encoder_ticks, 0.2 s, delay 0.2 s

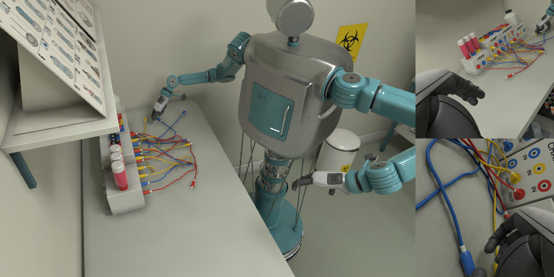R joints -24 34 41 87 68 -51 -71, 284 -611 20, 12 -32 -94, 94 34 0, 13, tips 17 28 106, 18 67 108, 6 43 71. L joints 85 103 -96 122 133 -53 -48, 292 327 250, -18 -34 -92, -64 75 -15, 96, tips 15 12 123, 21 -106 124, 4 -106 125. Torso joints 374. Base. Camera 957 577 978, -51 -58 -64, -75 66 0
1776,2433,2509,3040,2824,1469,1237,13,17,28,106,18,67,108,6,43,71,3018,3224,960,3432,3564,1444,1504,96,15,12,123,21,-106,124,4,-106,125,374,0,0,2048

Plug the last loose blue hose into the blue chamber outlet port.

1771,2439,2517,3050,2825,1461,1248,11,17,29,106,18,66,107,6,43,74,3018,3224,960,3432,3564,1444,1504,96,15,12,123,21,-106,124,4,-106,125,374,0,0,2048
